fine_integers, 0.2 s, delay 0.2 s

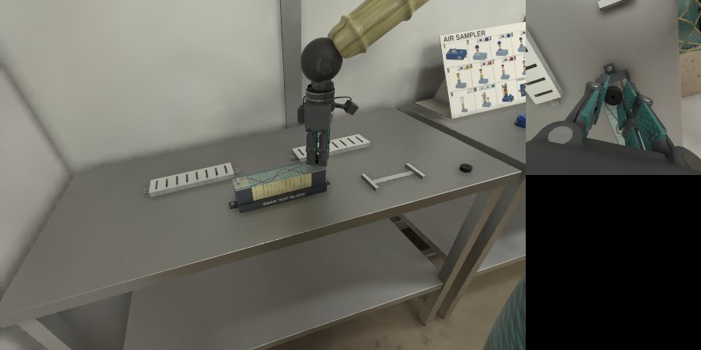R 630 93 96, 0 1 -100, -82 57 0, 25. Base. Camera 95 359 457, 80 -17 -57, -27 -96 -10
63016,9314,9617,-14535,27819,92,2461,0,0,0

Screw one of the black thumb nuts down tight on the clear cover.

62888,9372,9594,-1293,31436,-25,0,-21,2,-1
